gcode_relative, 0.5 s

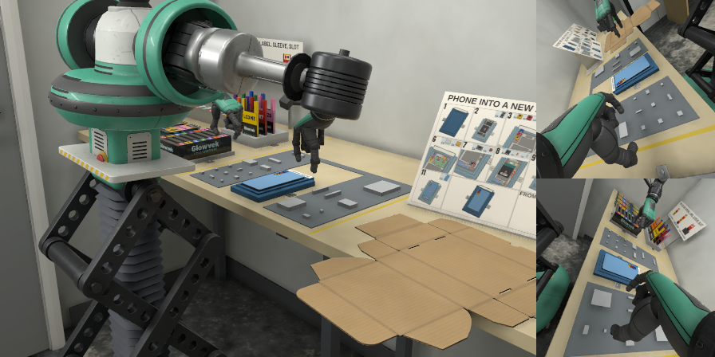R 350 -169 125, 1 1 -100, 31 95 1, 48, tips 15 4 123, 15 89 124, 6 44 75, -10 40 66, -22 39 60. L 410 247 97, 1 0 -100, -18 98 0, 40, tips 15 -10 115, 15 -85 116, 7 -44 74, -9 -40 65, -21 -39 59. Base. Camera -533 -1125 522, 59 74 -32, 78 -63 -1

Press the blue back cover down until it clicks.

T1 G91 G1 X-1.6 Y-10.2 Z-1.1 A0.0 B0.1 C-0.7 S47.4
T2 G91 G1 X0.0 Y0.0 Z0.0 A0.0 B0.0 C0.0 S39.7
